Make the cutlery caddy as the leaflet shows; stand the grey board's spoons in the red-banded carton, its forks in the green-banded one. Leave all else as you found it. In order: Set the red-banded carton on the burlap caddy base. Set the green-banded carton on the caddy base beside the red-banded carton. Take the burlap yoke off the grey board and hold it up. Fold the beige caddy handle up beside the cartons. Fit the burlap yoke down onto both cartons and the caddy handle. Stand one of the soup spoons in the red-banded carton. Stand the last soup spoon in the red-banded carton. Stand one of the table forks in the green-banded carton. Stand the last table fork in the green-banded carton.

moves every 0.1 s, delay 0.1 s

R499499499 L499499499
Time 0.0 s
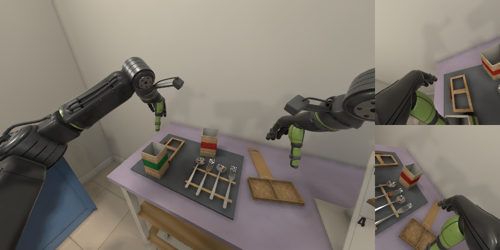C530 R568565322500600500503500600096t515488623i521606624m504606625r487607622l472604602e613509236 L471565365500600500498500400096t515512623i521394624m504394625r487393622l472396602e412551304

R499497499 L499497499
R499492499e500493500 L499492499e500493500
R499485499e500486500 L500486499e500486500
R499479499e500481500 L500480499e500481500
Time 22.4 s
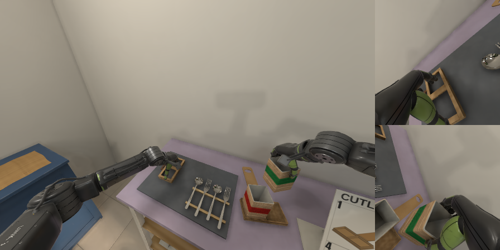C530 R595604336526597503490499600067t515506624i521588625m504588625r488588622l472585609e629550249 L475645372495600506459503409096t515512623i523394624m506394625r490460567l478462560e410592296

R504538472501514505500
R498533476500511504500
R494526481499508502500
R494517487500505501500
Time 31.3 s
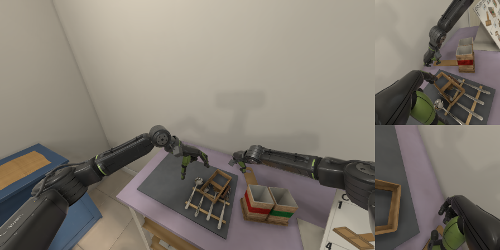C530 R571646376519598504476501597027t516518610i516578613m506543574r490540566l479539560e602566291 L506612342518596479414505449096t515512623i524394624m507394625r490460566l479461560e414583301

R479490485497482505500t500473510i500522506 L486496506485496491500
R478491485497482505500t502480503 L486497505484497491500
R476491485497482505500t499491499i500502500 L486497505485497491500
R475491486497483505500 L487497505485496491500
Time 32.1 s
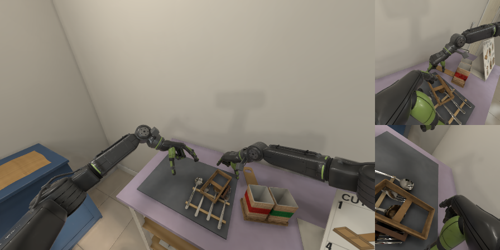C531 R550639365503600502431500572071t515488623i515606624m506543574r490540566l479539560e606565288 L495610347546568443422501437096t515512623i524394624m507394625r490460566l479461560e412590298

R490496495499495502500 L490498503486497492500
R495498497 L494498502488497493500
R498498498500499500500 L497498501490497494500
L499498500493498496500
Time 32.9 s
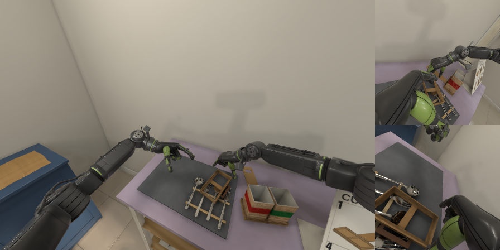C531 R546638363500600501426499567071t515488623i515606624m506543574r490540566l479539560e605567288 L492608348559544432426496433096t515512623i524394624m507394625r490460566l479461560e414595297

hold
hold
hold
hold
R500499498
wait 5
Ri502500500m500500504
Ri504500500m499502521
Ri507501500m499522542
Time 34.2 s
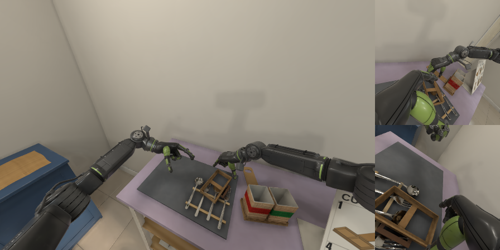C531 R546638363500600501426500567070t515488623i516604624m506543577r490540566l479539560e606567288 L492608348559544432426496433096t515512623i524394624m507394625r490460566l479461560e414595297

Ri507503500m500555544
Rm501553527
Rm501536508
Rm501517500
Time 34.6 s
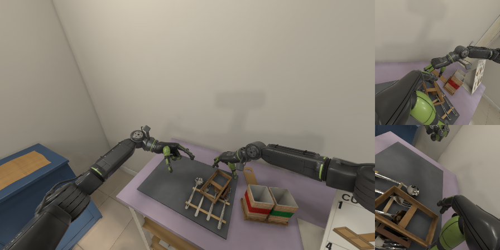C531 R546638363500600501426500567096t515488623i524605624m506595626r490540566l479539560e606567288 L492608348559544432426496433096t515512623i524394624m507394625r490460566l479461560e414595297

hold
hold
hold
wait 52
R500504499500500501500
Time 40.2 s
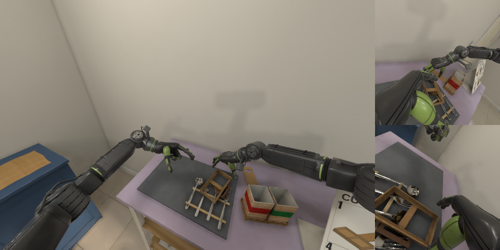C531 R546638363500600501426500567096t515488623i524606624m506606626r490540566l479539560e606567288 L492608348559544432426496433096t515512623i524394624m507394625r490460566l479461560e414595297

R500510499e496506503
R499517499500499502500e495510503
R499521499 Le500496502
R500517499500500501500
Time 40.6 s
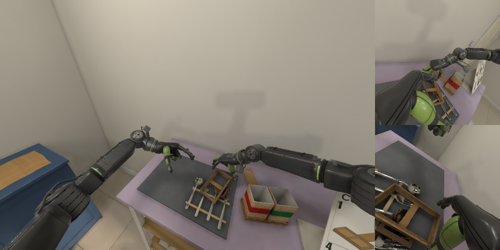C530 R546643363498600501425498567096t515488623i524606624m506606626r490540566l479539560e605569288 L492608348559544432426496433096t515512623i524394624m507394625r490460566l479461560e414595297

R499509499
R499504498
hold
hold
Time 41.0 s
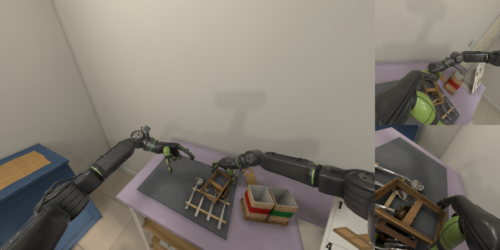C531 R546649363497600501425498567096t515488623i524606624m506606626r490540566l479539560e604573288 L492608348559544432426496433096t515512623i524394624m507394625r490460566l479461560e414594297

Rt500510502i500492502m500494500
Rt500517502i500484502m500488500
Rt500516501i500486501m500489500
Rt500507500i500494500m500489500
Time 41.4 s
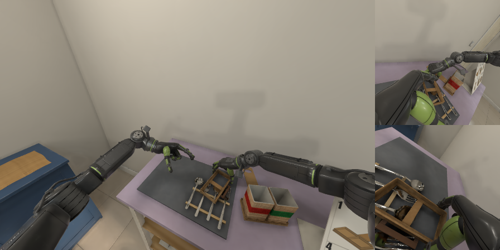C531 R546649363498600501425498567084t515498624i524596626m506598626r490540566l479539560e604573288 L492608348559544432426496433096t515512623i524394624m507394625r490460566l479461560e414594297

Rt501503501i499500500m499500500
Rt501511502i499496501m500497500r500501498l500500498
Rt501521502i499492502m500494500r500500497
Rt500522501i499490502m500491500r500500497l501500497
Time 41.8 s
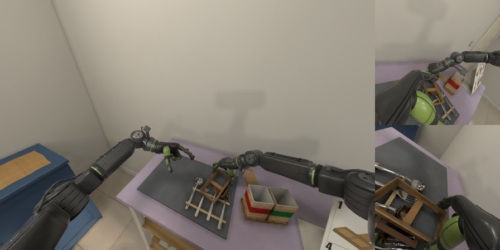C531 R546649363498600501425498567082t515499625i524596625m506596626r490540565l478539559e604573288 L492608348559544432426496433096t515512623i524394624m507394625r490460566l479461560e414594297

Rt500520500i499489501m500490500r500500497
Rr500500497l501501498
Rr500500497l501501498
Ri500490501r500500497l500500498
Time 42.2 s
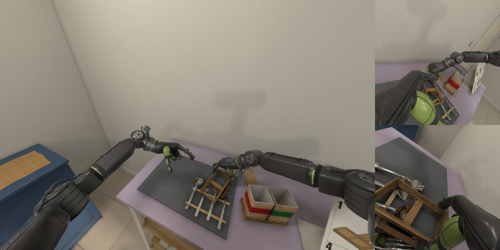C531 R546649363497600501425498567080t515501625i523595626m506596626r490540561l479540556e604573288 L492608348559544432426496433096t515512623i524394624m507394625r490460566l479461560e414594297

Rl500500498
Rr500501497l500500498
R500498499
R500493499l500501498 L500499499499500499500
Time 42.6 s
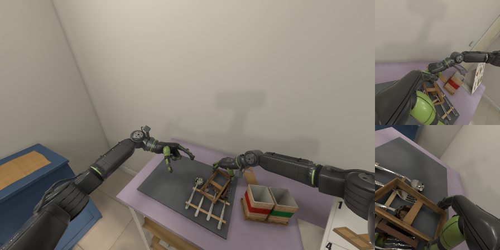C531 R546649363498600501425498567080t515501625i524595626m506596626r490541558l479540553e604573288 L492608348559544432426496433096t515512623i524394624m507394625r490460566l479461560e414594297

R500485499 L499499500497499498500
R499473498500500501500r499501499 L499498500493498496500
R499463498500501502500 L499498500489497494500
R499457496501502506500 L499498499486497492500
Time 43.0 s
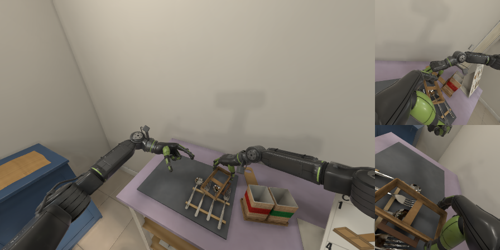C531 R546641363496600501426497567080t515501625i524595626m506596626r490542556l478541551e605570288 L492608348562536430427494432096t515512623i524394624m507394625r490460566l479461560e414595297

R498456493502504510500r500502499l500501499e515488487 L499498500485497491500
R498458491502506514500e518491482 L499498500485496491500
R497458490503506517500e518494481 L499499500485496491500
R497461489502506517500e516499481 L499499499485496491500
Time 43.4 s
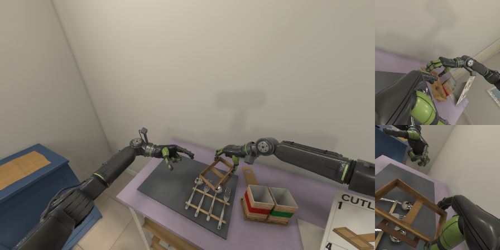C531 R545622360480598505432482571080t515501625i524595626m506596626r490543556l478542551e612564281 L492606349569511429430488430096t515512623i524394624m507394625r490460566l479461560e416599295

R497460489502507517500e515500481 L501498499485496491500
R497461490503507518500 L503498498485496491500
R497465490503506517500 L507499497485497491500
R494473492502505514500 L509496496485497491500
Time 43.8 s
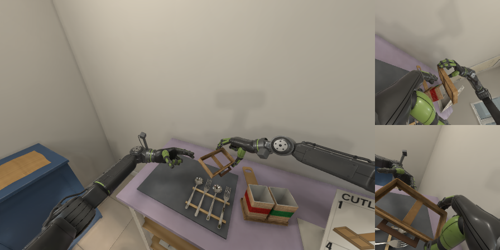C530 R543604357456589513447463576080t515501625i524595626m506596626r490543556l478542550e620563272 L493605349573485433432482429096t515512623i524394624m507394625r490460566l479461560e417604292

R490486495501504511500 L509498496485496491500
R489498498501503507500 L508499496485496491500e508519486
R491505499 L509498496485496491500e512521485
R494504500 L512497495485496491500e513521483
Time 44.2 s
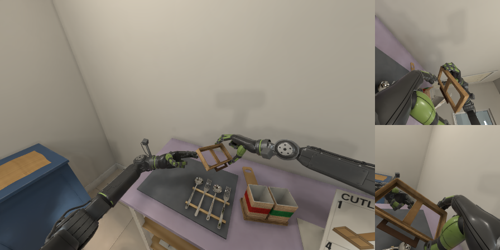C530 R539600355445582517457455578080t515501625i524595626m506596626r490543556l478542550e622564268 L498604348573460444432475431096t515512623i524394624m507394625r490460566l479461560e420612287

R498501499 L514498494485496491500e512520483
L516498493484496491500
L516497493485496491500
L516497493485496491500e517518482
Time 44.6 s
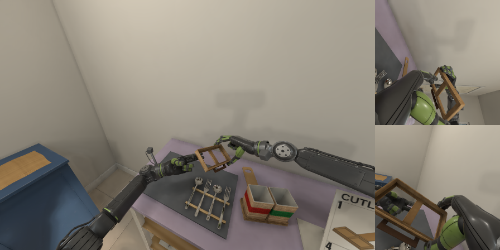C530 R538601356445582517457455578080t515501625i524595626m506596626r490543556l478542550e621565269 L504602347569439460433468433096t515512623i524394624m507394625r490460566l479461560e424621280

L515497494485497491500e518517481
L513497495488497492500
L510497495490497494500
R498499499 L507498496493498496500
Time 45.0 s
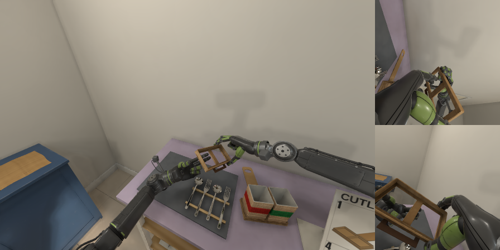C530 R538601356445582517457455578080t515501625i524595626m506596626r490543556l478542550e621565269 L511601346562425477432463437096t515512623i524394624m507394625r490460566l479461560e431628272

L504499497496499497500
hold
hold
L499499499500500500500
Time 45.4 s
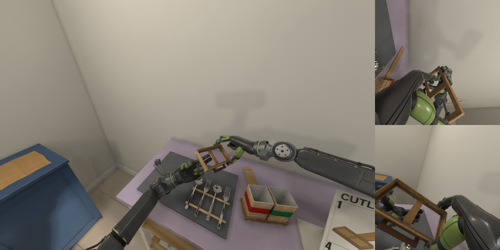C530 R538601356445582517457455578080t515501625i524595626m506596626r490543556l478542550e621565269 L512601345559421483431462438096t515512623i524394624m507394625r490460566l479461560e433630269

hold
hold
hold
hold
hold
hold
hold
hold
hold
hold
hold
hold
hold
hold
hold
hold
hold
hold
hold
hold
hold
hold
hold
hold
hold
hold
hold
hold
hold
hold
hold
hold
hold
hold
hold
hold
hold
hold
hold
hold
hold
hold
Rt501518500i499489501
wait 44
L503497498500500499500
L506494497500501497500
L507491497
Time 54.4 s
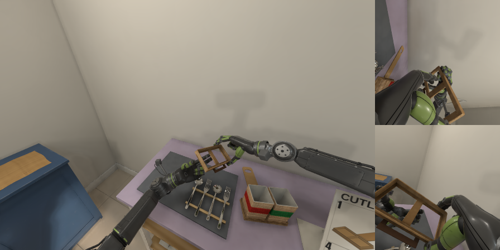C530 R538601356445582517457455578080t515500625i524595626m506595626r490543556l478542550e621565269 L514600345558421483431463438096t515512623i524394624m507394625r490460566l479461560e433630269

L507489497
L506489497
L503491497
L501495498
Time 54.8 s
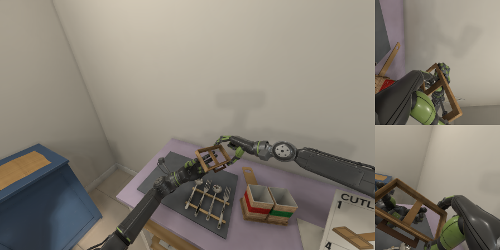C530 R538601356445582517457455578080t515500625i524595626m506595626r490543556l478542550e621565269 L517596344557420482430464439096t515512623i524394624m507394625r490460566l479461560e435630270

hold
hold
Lt500490502i500508502m500506500
Li500509502m500512500
Lt500491501i500507501m500511500
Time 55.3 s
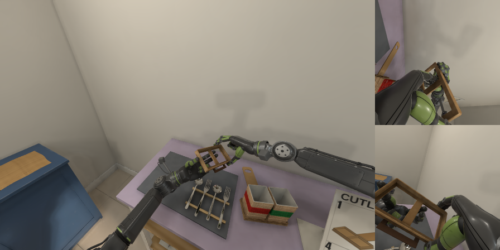C530 R538601356445582517457455578080t514500625i524595626m506595626r490543556l478542550e621565269 L517596344557420482430464439094t515507624i524398625m506397625r490460566l479461560e435630270

Lt500496501i500501500m500498500
Lt500489502i500503501m500499500r500500498l500500498
Lt500483503i500506502m500503501r500500497
Li500508502m500506500r500500497l501500497
Lt501485502i499510502m500507501r500500497
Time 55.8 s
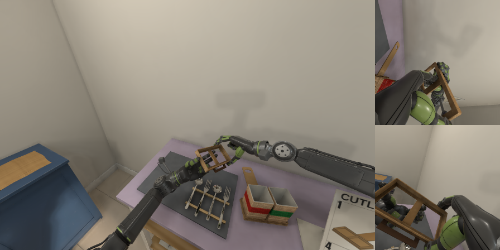C530 R538601356445582517457455578080t514500625i524595626m506595626r490543556l478542550e621565269 L517596344557420482430464439091t515504624i524399625m507399625r490460564l479461558e435630270

Lm500507500r500500497l501499497
Lr500500497
Lr500500497l500500498
Rt501514501i500492501m500494500 Lt501484501m500505500r500499497l500500498
Rt500505500i500497500m500498500
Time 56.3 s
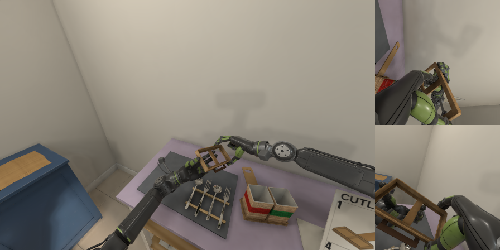C530 R538601356445582517457455578080t514500625i524595626m506595626r490543556l478542550e621565269 L517596344557420482430464439090t515505625i523400625m507400626r490460559l479460554e435630270

Rt500499500i500501500m500501500
Rt500497500i500503500m500503500 Lr500499498l500499498
Rt500496500i500505500m500505500
Rt500491499i499505500m500509500r500498504l500498503
Ri500504500m500507500l501497504 Lt500486502i500509502m500506501r499499499l500499499
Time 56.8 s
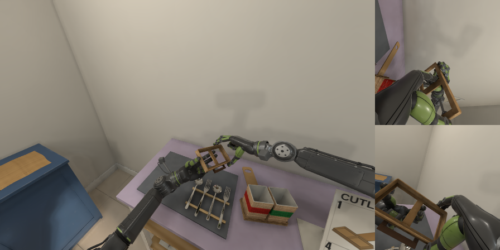C530 R538601356445582517457455578090t514495624i524600625m506600626r490543556l478542551e621565269 L517596344557420482430464439088t515503624i523400626m507400625r490459556l479459551e435630270

Rt501495499i500503499r500498507l500499504
Rr500500504l500499502
Rr500500504l500500502
R499498499i500504499
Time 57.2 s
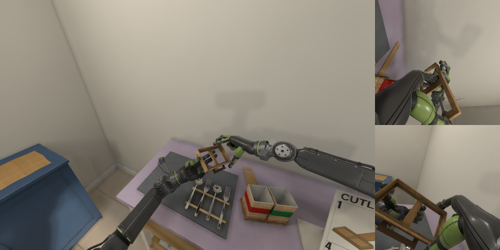C530 R538601356445582517457455578096t515488623i524601626m506606626r490541562l478540555e621565269 L517596344557420482430464439088t515504625i524400626m507401626r490458556l478458551e435630270

R502495498i500505498r500500502l501500502
R505490497r500500502
R508484496i500503499l500500502
R510480496i500503499r500499501l500500502
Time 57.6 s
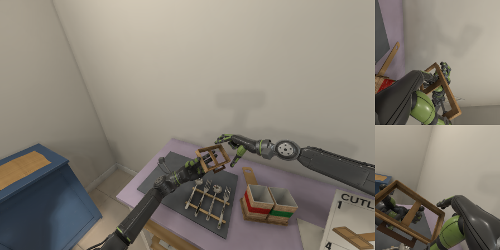C530 R540599355445582517457455578096t515488623i523602625m506606626r490541565l479539557e622564268 L517596344557420482430464439088t515504625i524400626m507401626r490458556l478458551e435630270

R508484496
R504490497
R501495498
R500498499
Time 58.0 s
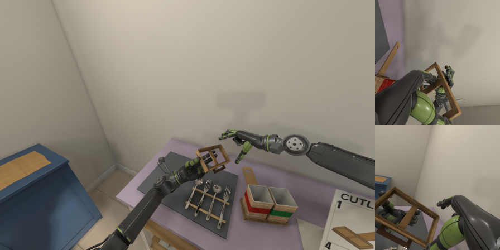C530 R543593354445582517457455578096t515488623i523604625m506606626r490540566l478539559e623563265 L517596344557420482430464439088t515504625i524400626m507401626r490458556l478458551e435630270

hold
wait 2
Ri499501499m499493500
Ri496502499m498470494
Ri494502499m499447474
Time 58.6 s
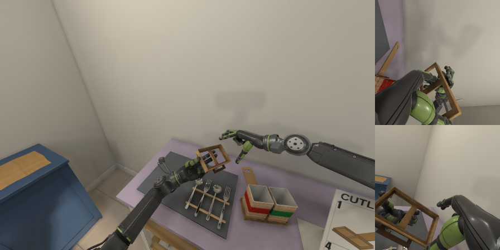C530 R544593354445582517457455578096t515488623i522602625m506600626r490540566l478539559e624563265 L517596344557420482430464439088t515504625i524400626m507401626r490458556l478458551e435630270

Rt500499500i494504498m501450459
Rm501472458
Ri498502499 Lt502486502r500499500
Rm500499491
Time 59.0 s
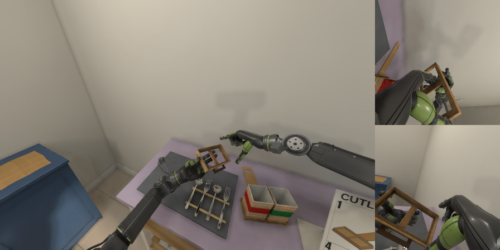C530 R544593354445582517457455578071t515488623i516603625m506544580r490540566l478539559e624563265 L517596344557420482430464439088t515504625i524400626m507401626r490458556l478458551e435630270

Rm500500497
hold
Rt500503501i500499501
R499501502499501499500t500516501i500488501 L498499499501500500500
R500505507498502498500 L498499499503501502500
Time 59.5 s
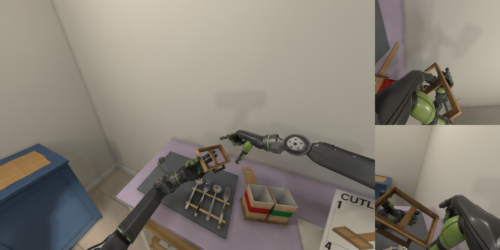C530 R544593354445582517457455578071t515488623i516604624m506544575r490540566l478539559e624563265 L517596344557420482430464439088t516504625i524400626m507401626r490457556l478458551e435630270

R503513516496505495500t500512498i500487495 L497500500507502504500
R506521526494508493500t500508493i500488487e488490522 L496501500511502506500
R510528531492511491500t500511485i500488483 L496501500513503508500
R514531531492512489500t501510485i501490488 L496501500515504510500
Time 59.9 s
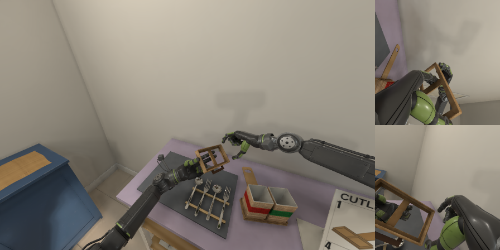C530 R546600362451586515460463584043t516506622i516584620m506544575r490540566l478539559e620561271 L516597344561425473431466437088t516504625i524400626m507401626r490457556l478458551e434628273

R517533528492512487500t501511489i501490495 L496501500516504510500t500486501m500505500
R520533525493512487500t501511495i501490499 L496500499516503510500
R522533521493512487500t500508499i500495500e479493522 L496500499515503510500
R524533518494512486500t500502500i500496500e479496521 L496500499516504510500
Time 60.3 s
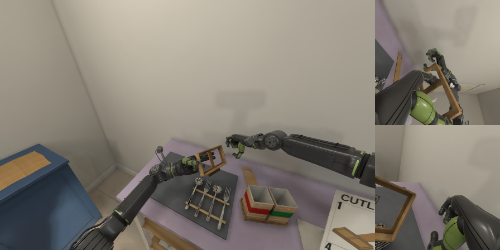C531 R554615374469595511471480594021t517521607i517571608m506544575r490540566l478539559e612558281 L515599343569444455432470433088t515504625i524400626m507401626r490457556l478458551e431623280

R526532515495512485500i500498500e480501519 L497500499516504510500
R528533512495512485500t500499500e480502517 L496500500515504510500
R528533509495512485500t500503500 L496499499515504509500
R529533506496511485500t500502499i500498499m500500499 L497499498516504509500
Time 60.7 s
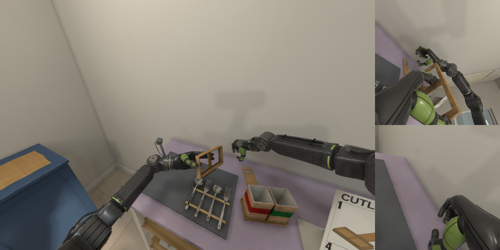C530 R567630381491599505486493599017t517523607i517567608m506544574r490540566l478539559e604557289 L514600343573467440432476431088t515504624i524400626m507401626r490457556l478458551e429616286

R530532504497511485500t501504498i501495498m500500497r500500498l501500499 L497499498516504510500
R530531503498511485500t500501499i500499499m500499500r499500500l501500500e483521511 L497499499516504510500
R527528501499510486500t501501501i500502501m500500501r500500501l500500501e485522509 L497499498516504509500e496483513
R522524500500508488500t500500501r500500501e486520507 L498500498515504509500
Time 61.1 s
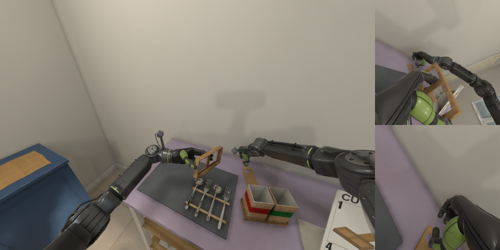C531 R581645384514599499502500600012t517527605i518564607m506543573r490540565l479539558e597562294 L513601342571494430431482430088t515504624i524400626m507401626r490457556l478458551e427610292

R515515499501506491500e490517505 L498499498515504510500
R509510498500504494500e494515501 L497500497516504510500
R505504499500502497500 L498499497516504509500
R501501498 L499500497515505509500
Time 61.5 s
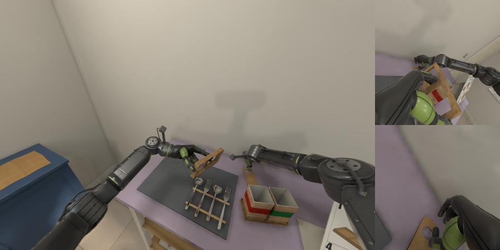C531 R589653384526596497512500599013t517527606i518567608m506544574r490540566l478539560e593570296 L512602342566521428428488431088t515504624i524400626m507401626r490457556l478458551e425603295

L499500497515505509500
L498500497516504509500
L498500497516504509500
L499500497516504509500
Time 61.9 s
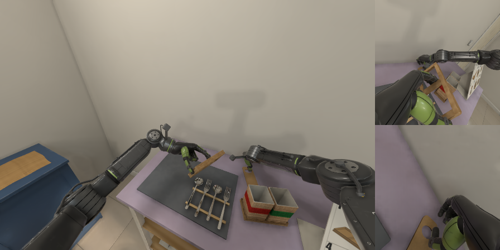C531 R590654384527596497513499599013t517527606i518567608m506544574r490540566l478539560e593570296 L512604341556546431425494434088t515504624i524400626m507401626r490457556l478458551e423598298

L500501496516504509500
L500501496516504509500
L500502496516505509500
L500502497515505509500
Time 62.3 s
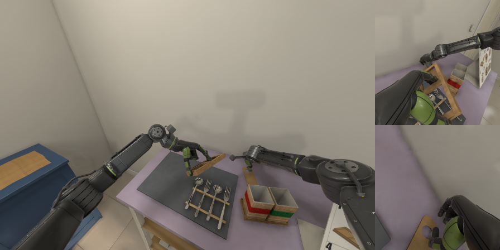C531 R590654384527596497513499599013t517527606i518567608m506544574r490540566l478539560e593570296 L511606341544569442421498438088t515504624i524400626m507401626r490457556l478458551e422594300

L500503497515504509500
L500503496516504509500
L501503495516504509500
L501504495516504509500
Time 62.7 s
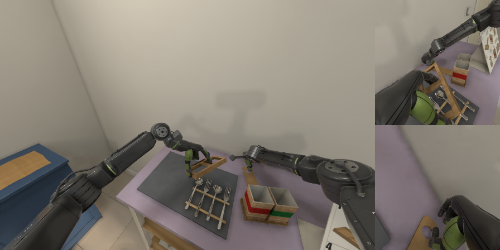C531 R590654384527596497513499599013t517527606i518567608m506544574r490540566l478539560e593570296 L511608340529586458417501444088t515504624i524400626m507401626r490457556l478458551e421590301

L502505496516505508500e498491503
L502505496516505508500
L502506496516504508500
L502507496516504508500
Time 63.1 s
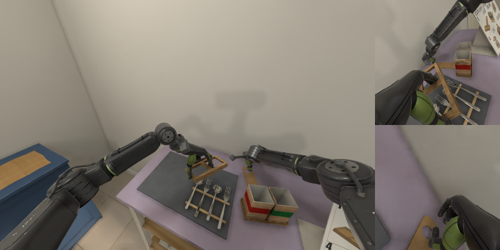C531 R590653384527596497513499599013t517527606i518567608m506544574r490540566l478539560e593570296 L512611340514597479413502450088t515504624i524400626m507401626r490457556l478458551e420586303

L502507496514504507500
L502506496512503506500
L502504497509502504500
L501502498505501502500
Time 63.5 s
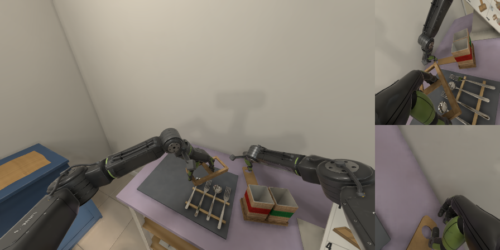C531 R590653384527596497513499599013t517527606i518567608m506544574r490540566l478539560e593570296 L512614340503600500410502456088t515504624i524400626m507401626r490457556l478458551e421585303

L500500498503501501500
hold
L499499499500500500500
Lt499486501i499509501
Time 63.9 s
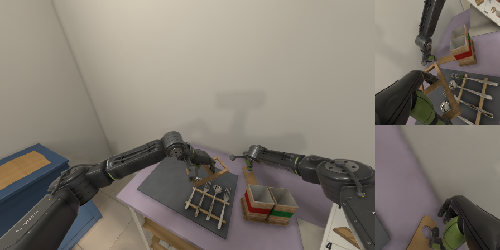C531 R590653384527596497513499599013t517527606i518567608m506544574r490540566l478539560e593570296 L513615339500600506410503457088t515504624i524400626m507401626r490457556l478458551e421585303

hold
R499501499
R500506500
R500510500501501500500
